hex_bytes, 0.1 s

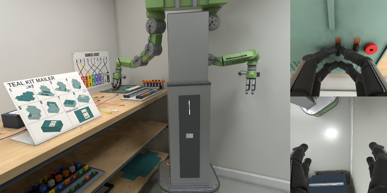R 760 333 1510, 0 100 0, 51 0 86, 126, tips 18 -74 147, 18 74 147, -18 74 147, -18 -74 147. L -300 339 1986, -23 97 12, -46 0 -89, 1, tips 18 7 147, 18 -10 147, -18 -6 145, -18 6 146. Base. Camera 370, -1 22 98, 100 5 0

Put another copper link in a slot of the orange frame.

8008008008008008000008008008008008008008008008008008008007F48017DD800800800FFF800800800800800800800800800800800800800800800
